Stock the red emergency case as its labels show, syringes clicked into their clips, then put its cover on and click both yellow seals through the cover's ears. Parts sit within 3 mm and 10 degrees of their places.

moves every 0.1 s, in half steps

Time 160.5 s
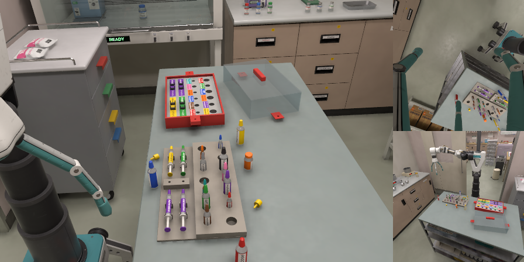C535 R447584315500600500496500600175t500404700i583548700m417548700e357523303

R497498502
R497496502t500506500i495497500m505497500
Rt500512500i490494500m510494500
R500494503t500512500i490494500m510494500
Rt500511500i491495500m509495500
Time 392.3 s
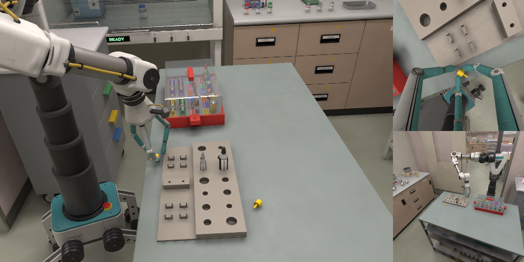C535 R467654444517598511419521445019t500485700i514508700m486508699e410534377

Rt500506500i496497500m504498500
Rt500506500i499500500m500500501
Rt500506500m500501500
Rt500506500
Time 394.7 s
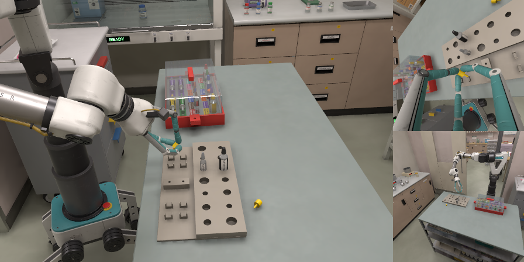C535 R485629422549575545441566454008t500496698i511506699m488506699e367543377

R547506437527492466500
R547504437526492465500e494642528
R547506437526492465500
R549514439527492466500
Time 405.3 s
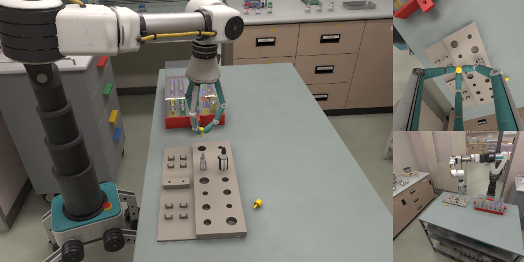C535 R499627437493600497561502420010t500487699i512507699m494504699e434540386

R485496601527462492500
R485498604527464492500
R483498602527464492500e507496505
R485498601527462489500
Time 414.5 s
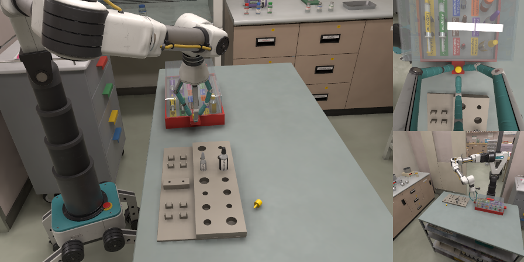C535 R496642478498598520590510457024t500481700i516509700m484509700e447543395

hold
hold
Rt500503500i498499500m503498500
Rt500505500i496498500m504497500
Rt500505500m504497500
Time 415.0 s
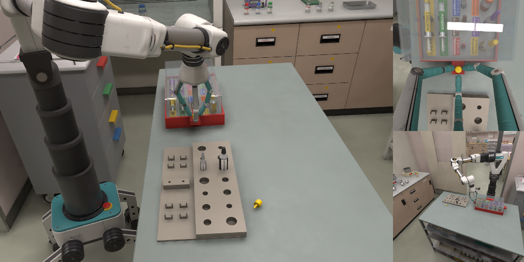C535 R495642478498598520590510457019t500484700i514508700m486508700e447543395

Rt500505500i496497500m505498500
Rt500501500i500499500m505498500
Rm505498500
Rt500500499m504497500
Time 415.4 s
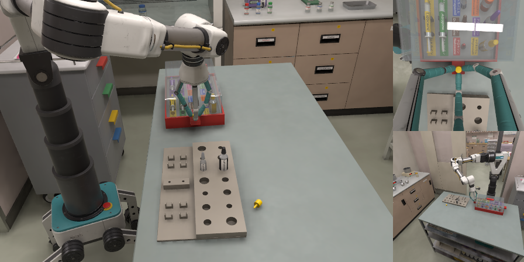C535 R495642478498598520590510457013t500485700i513508700m492505700e447543395

Rm504497500
Rt500504499i496498499m502498499
Rt500505499i495497498m503498498
hold
R498494501
R498490501
R498488501
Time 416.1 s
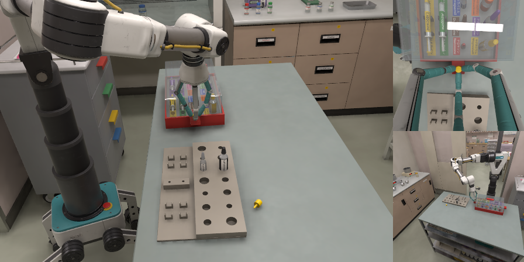C535 R495642478498598520590510457011t500486700i512507700m493504699e447543395

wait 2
Ri499499500m504498499
Ri499499500m503498499
hold
Rt500499500i501501500m499500500
R497496502t500496500i504503500m494504500
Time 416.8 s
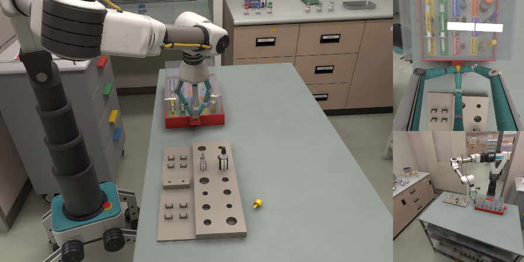C535 R496641478498598520590510457006t500489699i509505699m494503699e447543394

Rt500493501i506504501m490506501
R497492502
R496480498i503502501
R498460494t500499500m498501500e491486492
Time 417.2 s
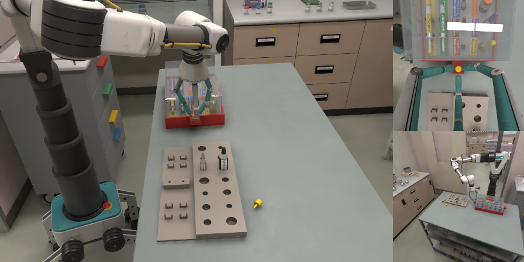C535 R496640478498598520590510457023t500482700i515509699m485509700e447543394

R498432494500502500500
R499412493500504500500
R508416478498516501500
R518432458497528502500
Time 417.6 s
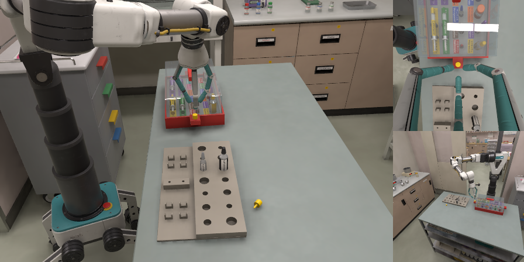C535 R496628476499598520588510454024t500482700i516509700m484509700e444539392

R526460442497538505500
R529478434495542504500
R531492433495544504500
R531496433494546505500
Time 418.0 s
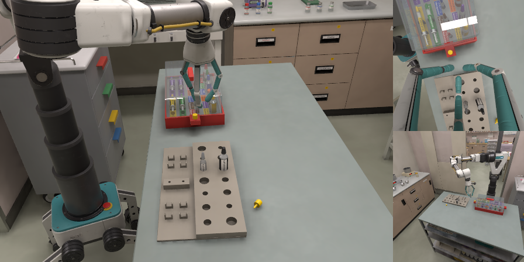C535 R501623465501598518575511435024t500482700i516509700m484509700e439539389

R529498434495546504500
R529498434495544504500
R529498434495544504500
R529498434495544504500
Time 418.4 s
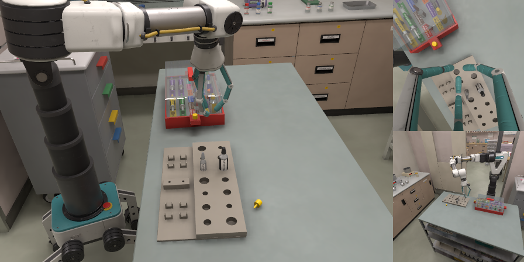C535 R507623453503599515554511417024t500482700i516509700m484509700e436540387

R532498434495546504500
R532498434495544504500
R531496435495544504500
R529496434495544504500
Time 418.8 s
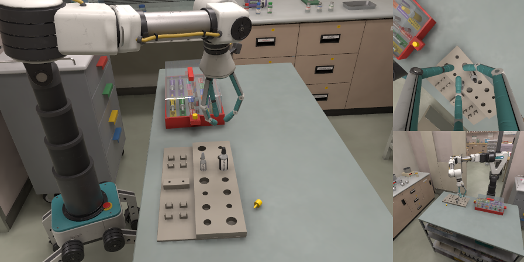C535 R513623441504599512530510405024t500482700i516509700m484509700e435540386

R529496434495546504500
R531498433495546504500
R531498435495544504500
R531498435495544504500
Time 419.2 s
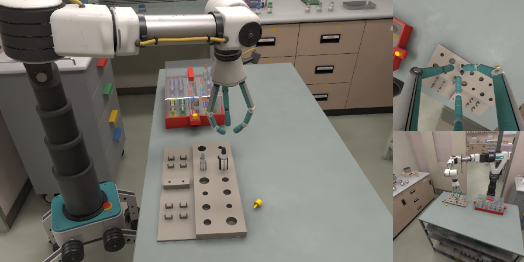C535 R519623429504600509503509400024t500482700i516509700m484509700e435540386

R531496435495544504500
R532496434495544504500
R532496434495544504500e520494510
R531498435495544504500e523492513
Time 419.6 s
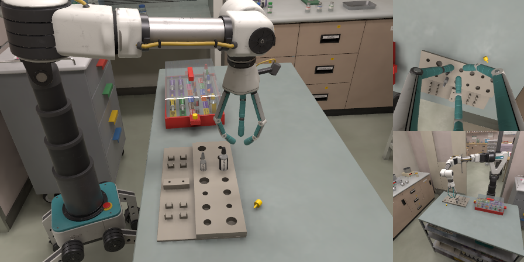C535 R525623417503600506477506403024t500482700i516509700m484509700e437540387

R529496434495544504500
R529498434494544502500
R531504435492544503500
R530516438494542502500
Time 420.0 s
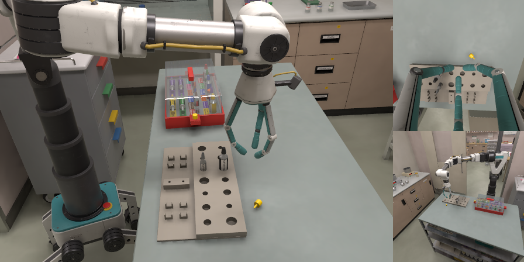C535 R530623405501600503452503412024t500482700i516509700m484509700e441539390

R525542447495536504500
R519570460497528502500
R510592477
R503600490499508498500e530524522
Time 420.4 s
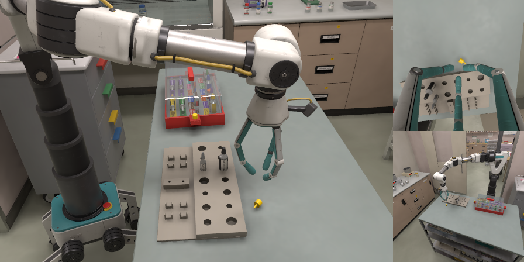C535 R534634397499600501437500423024t500482700i516509700m484509700e447541394

R497592500499502498500e523526520
R496572501
R495542504
R496518501
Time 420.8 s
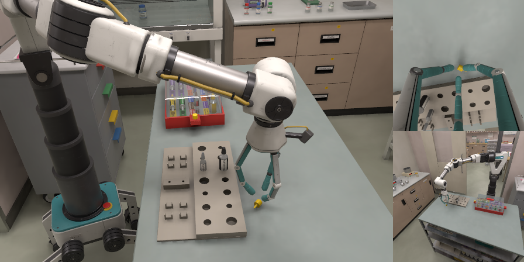C535 R535648396499600500436500423024t500482700i516509700m484509700e449545396

hold
hold
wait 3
R495496504
R495494504
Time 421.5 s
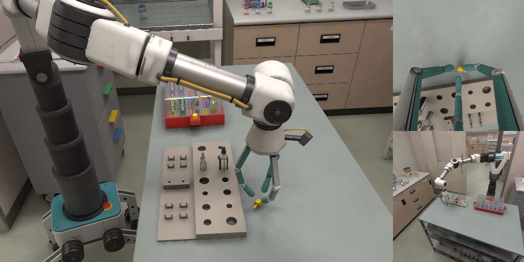C535 R534649396500600500436500423024t500482700i516509700m484509700e449545396

hold
hold
hold
R497510502t500498500i502501500m498501500
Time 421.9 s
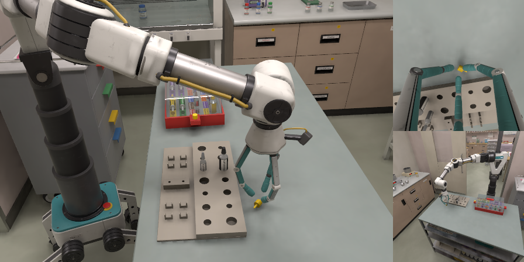C535 R534649397500600500436500423024t500482700i516509700m484509700e449545396

R497522502
R497532502499502498500
R496530501
R497520502
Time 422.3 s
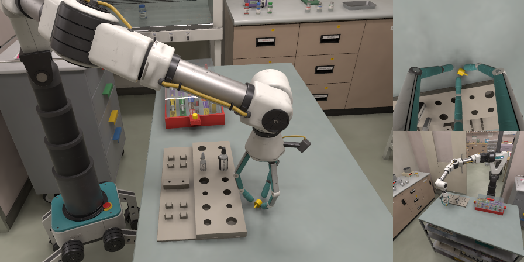C535 R534654396500600500435500424028t500480700i517510700m482510700e450547397

R496508501500500500500
hold
hold
hold
R495496504t500506500i495497500m505497500
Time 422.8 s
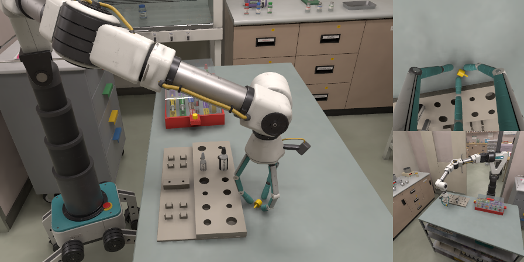C535 R534655396500600500436500424028t500480700i517510700m482510700e451547397

hold
Rt500506500m505497500
Rt500506500i495497500m505497500
Rt500506500i499500500m501500500
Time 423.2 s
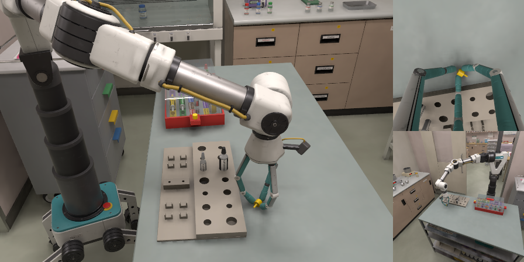C535 R534655397500600500436500424014t500489700i513507700m487507700e451547397

Rt500506500
Rt500506500
Rt500506500i499500499m501500499
Rt500503499i494497498m506497498
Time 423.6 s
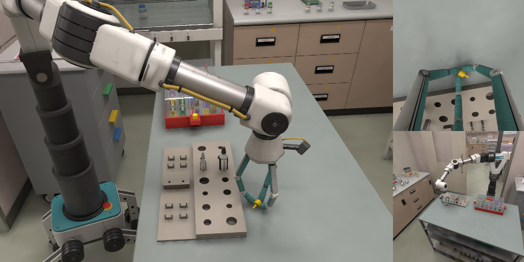C535 R534655397500600500436500424011t500496700i513508700m487508700e451547397

Rt500505497i489493496m512493496
R497484502t500505497i488493496m513493496
R497464502t500505497i489495496m511495496
R493446501505498496500i488497496m511498496
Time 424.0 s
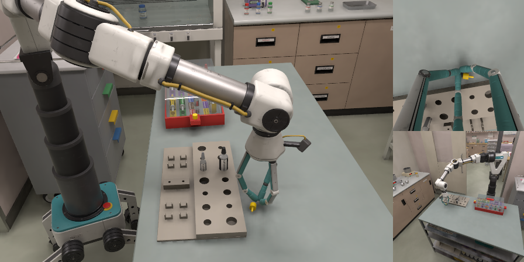C535 R535652397500600500436500423000t500499697i508504698m492504698e450547397

R485438497514494492500t500503499i491496497m509496497
R475448491523492487500
R467466487530488484500t500498503i498500502m502499502
R465484487534488481500i498500501m502500501
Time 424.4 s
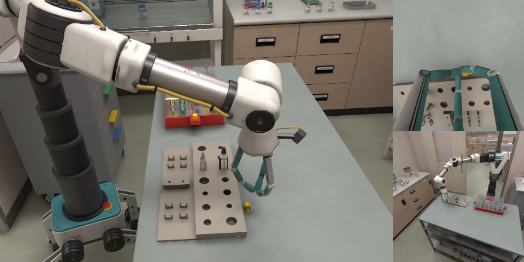C535 R531645396507599514440515421001t500498699i509504700m491504700e441544390

R466494486535486480500i496499501m504499501
R467496487537488479500i494498499m507498499
R469498489534488481500i497499499m503499499
R477498493523492487500t500504498i492497496m508496496
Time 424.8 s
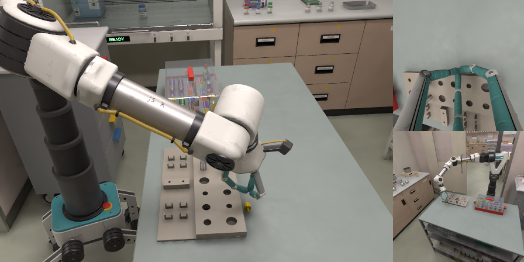C535 R527644395516593534449537422001t500497700i508503701m492503701e431545385

Ri492497497
Rt500504498
Rm508497497
hold
R497496502500504500500t500503499i494497497m507497497
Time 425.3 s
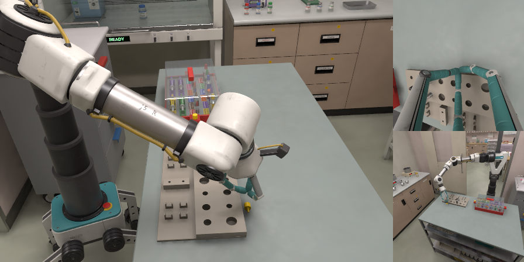C535 R526644395518591537451541423000t500498699i507503700m493503700e430545384

R497496502500512503500t500496500i499500499m501500499
R497496502499522506500t500488500i505504499m495504499
R497496502499532508500t500486501i507505500m493505500
R497496502499538508500
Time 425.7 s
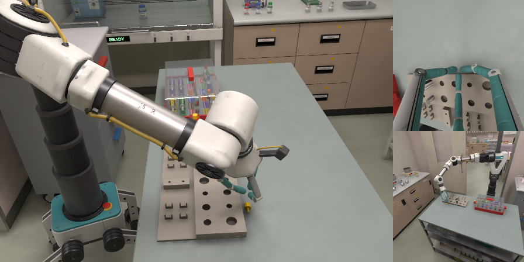C535 R527644395519592535442539429013t500487699i511506699m489506699e429544383

R498496504497542510500t500496500
R498496504497544510500t500499500i501500500m499500500
R497496505499546511500
R498496504499546511500t500501500
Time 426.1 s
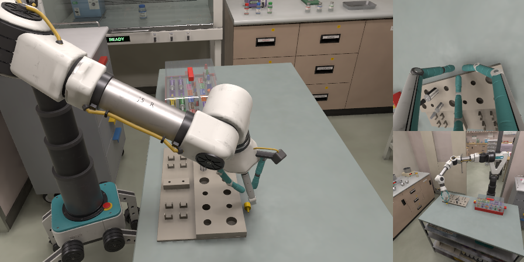C535 R527644395522593528423534446020t500483700i514508700m486508700e427543382

R498496504499546511500i499500500
R498496504499544511500
R498496504499544511500
R500496503499544511500
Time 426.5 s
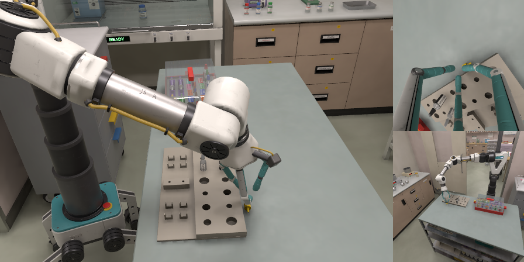C535 R527644394522595522409528468019t500484700i514508700m486508700e426543382

R498496504500546510500
R499496506500546510500
R498496504499546511500
R500496503499544511500
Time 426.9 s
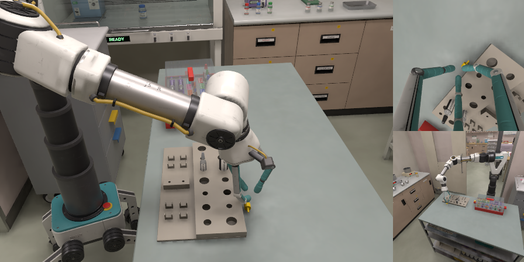C535 R528645394521596516403522494019t500484700i513508700m486508700e427543383

R501498504499544511500
R501496504499544511500
R501496504499546511500
R500496503499546511500
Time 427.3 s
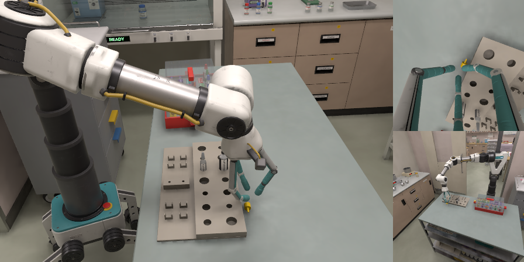C535 R528645394518598510403516520019t500484700i513508700m486508700e430543384

R500498503499546511500
R500498503499544511500
R501496502499544511500
R501496502499544511500
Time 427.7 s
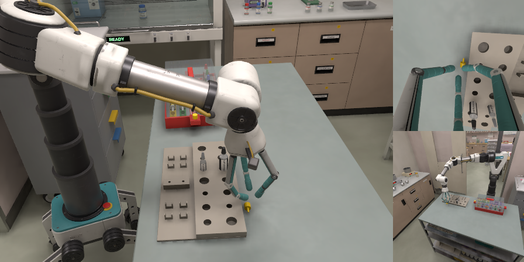C535 R528645394513599505411509545019t500484700i513508700m486508700e433544385

R501496504499546511500
R501498504499546511500
R500498503499546511500
R501498502499544511500e533500520
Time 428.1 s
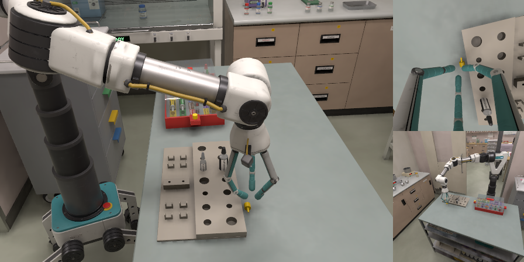C535 R529645394507600502426504568019t500484700i513508700m486508700e437545388

R501496502499542511500
R501494502497538510500
R498496501499534508500
R498498501499524506500
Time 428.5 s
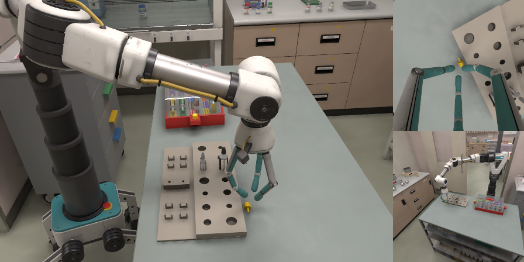C535 R529645394502600500444501583019t500484700i513508700m486508700e441544390

R497498502500514503500
hold
hold
hold
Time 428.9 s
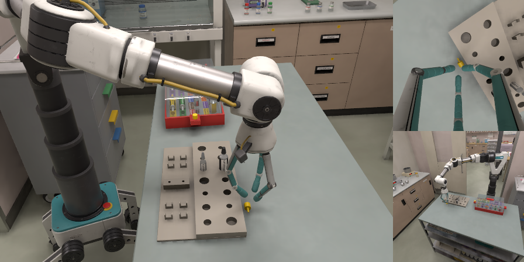C535 R529645394500600500449500586019t500484700i513508700m486508700e442545391

hold
hold
R497496500
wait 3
R497510502
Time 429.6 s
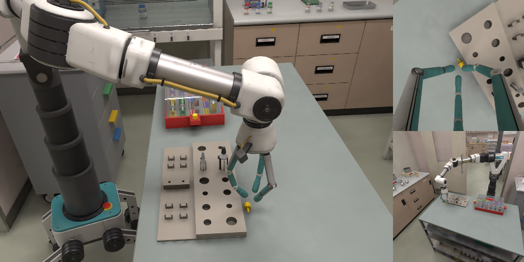C535 R529645393500600500449500586019t500484700i513508700m486508700e442545391

R498522501
R498532501
R497532502
hold
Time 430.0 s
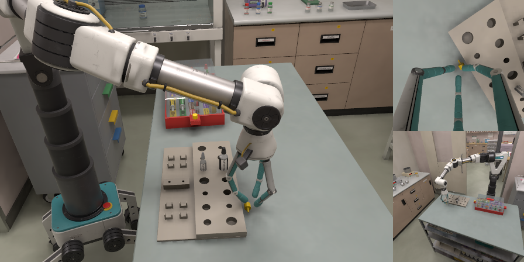C535 R529650393500600500449500586019t500484700i513508700m486508700e444546392

R496508501
hold
hold
hold
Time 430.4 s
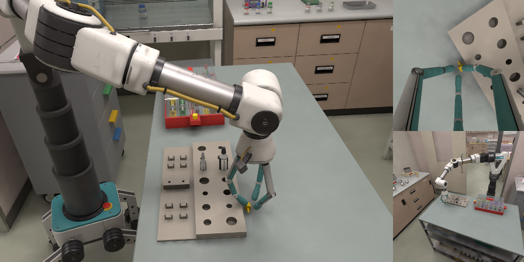C535 R529652393500600500449500586019t500484700i513508700m486508700e444547392

R502496503
R507498502
R511498504
R512498503
